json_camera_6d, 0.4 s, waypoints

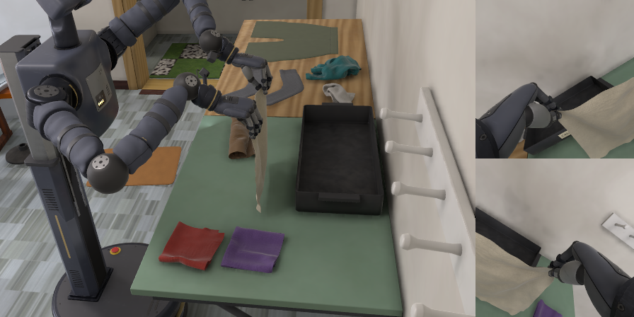R 44 -79 1405, 40 73 55, 91 -25 -33, 0, tips 15 46 125, 23 53 126, 5 49 126, -12 47 122, -28 49 110. L 81 -215 1603, 37 85 38, -91 25 34, 0, tips 16 -44 124, 22 -52 126, 6 -47 125, -13 -47 122, -27 -49 109. Base. Camera 1019, -6 -83 -55
{"right": {"position": [0.044, -0.079, 1.405], "rotation": [0.108, -0.634, 0.766, 0.911, -0.247, -0.332], "gripper": 0.000, "thumb": [0.015, 0.046, 0.125], "index": [0.023, 0.053, 0.126], "middle": [0.005, 0.049, 0.126], "ring": [-0.012, 0.047, 0.122], "little": [-0.028, 0.049, 0.110]}, "left": {"position": [0.081, -0.215, 1.603], "rotation": [-0.192, 0.469, -0.862, -0.909, 0.247, 0.336], "gripper": 0.000, "thumb": [0.016, -0.044, 0.124], "index": [0.022, -0.052, 0.126], "middle": [0.006, -0.047, 0.125], "ring": [-0.013, -0.047, 0.122], "little": [-0.027, -0.049, 0.109]}, "base": [0.000, 0.000, 0.000]}

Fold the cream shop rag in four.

{"right": {"position": [0.058, -0.077, 1.399], "rotation": [0.107, -0.636, 0.764, 0.907, -0.252, -0.336], "gripper": 0.000, "thumb": [0.020, 0.086, 0.102], "index": [0.018, 0.027, 0.113], "middle": [0.005, 0.036, 0.119], "ring": [-0.012, 0.047, 0.122], "little": [-0.028, 0.049, 0.110]}, "left": {"position": [0.095, -0.216, 1.602], "rotation": [-0.191, 0.468, -0.863, -0.908, 0.251, 0.336], "gripper": 0.000, "thumb": [0.020, -0.082, 0.102], "index": [0.019, -0.026, 0.114], "middle": [0.005, -0.038, 0.119], "ring": [-0.013, -0.047, 0.122], "little": [-0.027, -0.048, 0.109]}, "base": [0.000, 0.000, 0.000]}
